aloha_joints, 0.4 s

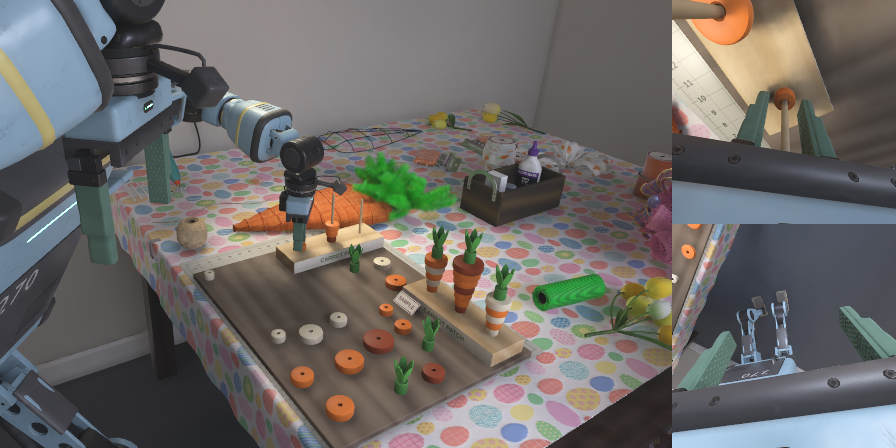R joints 158 43 -81 103 -51 115 -109, 378 -210 454, 0 0 -100, 0 -100 0, 110. L joints 126 83 -110 110 87 -77 29, 418 466 66, -1 0 -100, 3 -100 0, 31. Torso joints 375. Base. Camera 610 -663 704, -9 88 -46, 99 12 5
[2.207, 1.448, -1.927, 1.924, 1.510, -1.349, 0.505, 0.29, 2.766, 0.756, -1.420, 1.805, -0.881, 2.008, -1.894, 1.00, 0.375, 0.000, 0.000, 0.000]

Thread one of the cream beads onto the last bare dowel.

[2.195, 1.532, -1.884, 2.138, 1.552, -1.499, 0.622, 0.32, 2.766, 0.756, -1.420, 1.805, -0.882, 2.008, -1.894, 1.00, 0.375, 0.000, 0.000, 0.000]
